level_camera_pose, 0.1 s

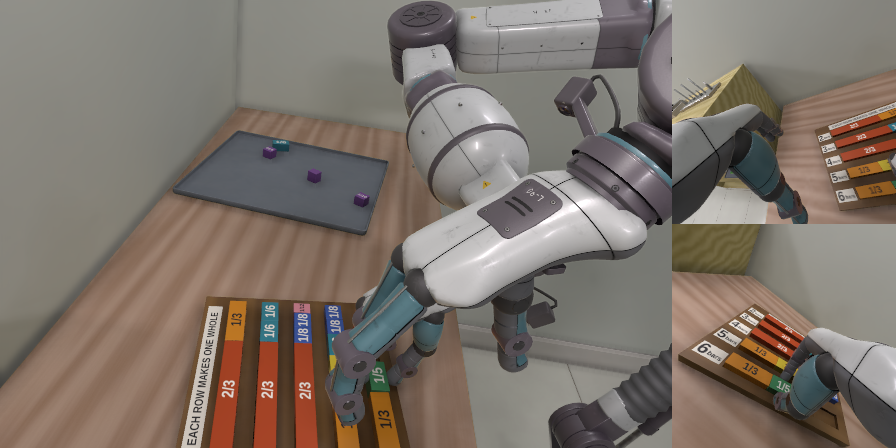R 120 503 476, -9 100 -1, -99 -9 -6, 10, tips 21 36 153, 23 79 155, 9 56 80. L 110 281 275, 0 100 0, 95 0 32, 119, tips 22 14 152, 30 -130 154, 6 -130 154. Base. Camera 543, 7 51 86, 99 -13 0
R530626369491600499401491494010t500500500i500500500m500500500 L528570319500600500595500532119t500500500i500500500m500500500 B500500500

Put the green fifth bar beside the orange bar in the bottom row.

R530626369495600499400495494011t500499500i500500499
